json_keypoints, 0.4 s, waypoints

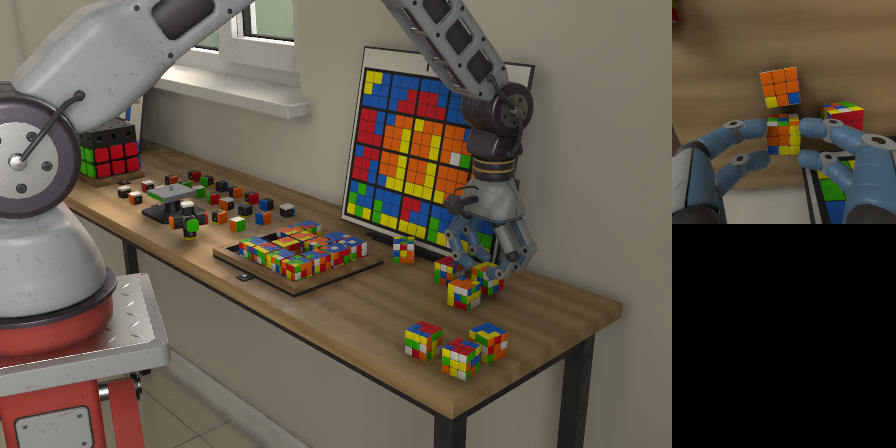R 358 -626 819, 0 0 -100, 95 31 0, 29, tips 18 -23 130, 18 22 130, -18 22 130, -18 -22 131. Base. Camera -568 -62 1286, 89 -31 -34, -34 -94 -2
{"arm": {"points": [357.6, -625.9, 938.8, 334.8, -633.6, 818.7, 381.3, -618.4, 818.9], "thumb": [18.5, -22.7, 130.3], "index": [18.4, 22.2, 130.4], "middle": [-18.4, 21.9, 130.4], "ring": [-18.4, -22.5, 130.7]}, "base": [0.0, 0.0, 0.000]}

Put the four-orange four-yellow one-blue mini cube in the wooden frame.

{"arm": {"points": [371.7, -612.0, 976.7, 355.4, -615.1, 856.6, 388.9, -609.7, 856.7], "thumb": [18.4, -19.3, 128.6], "index": [18.4, 14.7, 126.9], "middle": [-18.4, 14.2, 126.8], "ring": [-18.4, -14.2, 126.9]}}
